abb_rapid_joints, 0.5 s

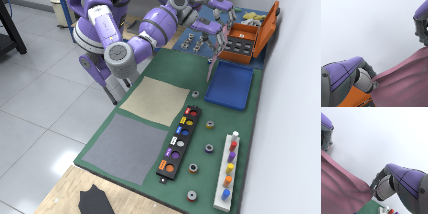R joints 88 46 -59 129 25 -90 67, 536 -124 255, 37 0 -93, 93 0 37, 0, tips 16 42 122, 21 56 125, 4 56 124, -12 52 122. L joints 65 16 -33 127 3 -102 37, 536 75 251, 37 0 -93, -93 1 -37, 0, tips 15 -42 123, 21 -57 125, 4 -57 125, -13 -53 122. Torso joints 437. Base. Camera 635 -907 731, -27 63 -73, 92 39 0
T_ROB_R: MoveAbsJ [88.0,45.8,-59.4,129.5,25.3,-89.8,66.9], vmax, fine, tool0;
T_ROB_R: g_MoveTo 0.0;
T_ROB_R: Set_thumb [16.1,42.1,122.2];
T_ROB_R: Set_index [21.1,56.1,124.8];
T_ROB_R: Set_middle [3.9,55.6,124.3];
T_ROB_R: Set_ring [-12.3,52.4,121.7];
T_ROB_L: MoveAbsJ [64.6,16.2,-33.4,126.8,2.5,-101.8,37.0], vmax, fine, tool0;
T_ROB_L: g_MoveTo 0.0;
T_ROB_L: Set_thumb [15.5,-42.3,122.7];
T_ROB_L: Set_index [21.2,-56.8,124.7];
T_ROB_L: Set_middle [4.4,-57.4,124.8];
T_ROB_L: Set_ring [-12.6,-52.8,121.6];
Set_torso [436.9];
Set_base [0.0,0.0,0.0];

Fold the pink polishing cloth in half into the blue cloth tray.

T_ROB_R: MoveAbsJ [89.0,41.6,-59.4,116.9,26.0,-83.3,61.8], vmax, fine, tool0;
T_ROB_R: g_MoveTo 0.5;
T_ROB_R: Set_thumb [16.3,46.8,120.4];
T_ROB_R: Set_index [20.8,51.8,123.3];
T_ROB_R: Set_middle [4.0,54.6,123.9];
T_ROB_R: Set_ring [-12.3,52.8,121.7];
T_ROB_L: MoveAbsJ [66.3,15.0,-32.5,114.3,3.7,-92.4,35.5], vmax, fine, tool0;
T_ROB_L: Set_thumb [16.6,-47.4,120.2];
T_ROB_L: Set_index [20.6,-51.6,122.8];
T_ROB_L: Set_middle [4.5,-55.3,123.7];
T_ROB_L: Set_ring [-12.6,-52.7,121.6];
